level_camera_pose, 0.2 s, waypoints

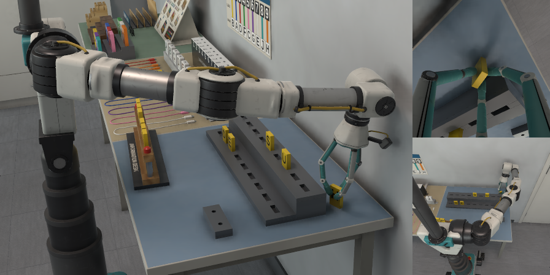R 283 771 1303, -20 98 5, -79 -13 -60, 14, tips 0 -15 200, 11 7 200, -10 7 201. Base. Camera 813, -3 42 91, 100 6 0
R571693576480598505421487440014t500500500i500500500m500500500 B500500500

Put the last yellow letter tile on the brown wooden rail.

R571693576480598505421487440010t500500499m506495499
